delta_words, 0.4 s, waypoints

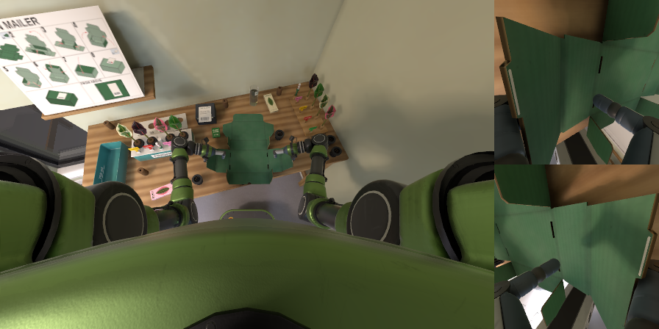R 181 865 374, -46 89 -1, 89 46 2, 46, tips 0 -31 129, 12 32 131, -12 32 131. L -156 865 367, 47 89 1, 88 -47 2, 45, tips 0 30 129, 12 -32 131, -12 -32 131. Base. Head 0 69. Camera 910, 0 93 36, 100 0 0

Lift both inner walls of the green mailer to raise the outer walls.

R left 35 up 33 near 1 tipright 6 close 4t500500500i500496500m500497499 L right 35 up 33 away 1 tipleft 6 close 4t500500500i500505500m500503500 B500500500
